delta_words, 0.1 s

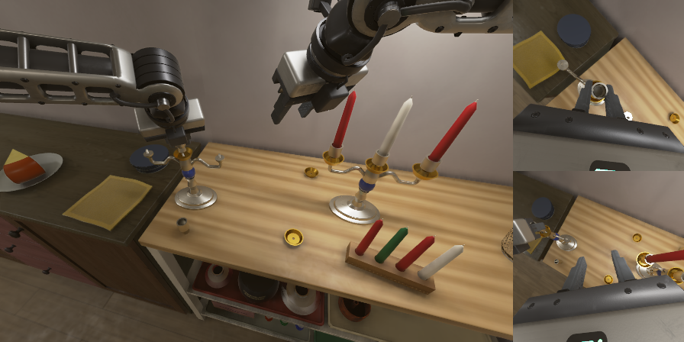R 61 176 343, -24 83 51, 91 0 42, 46. L -178 276 403, -21 83 51, 93 0 38, 24. Base. Head -5 43. Camera 480, 0 68 74, 100 0 0

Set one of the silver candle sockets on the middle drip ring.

R right 0 L down 7 close 10 B500500500
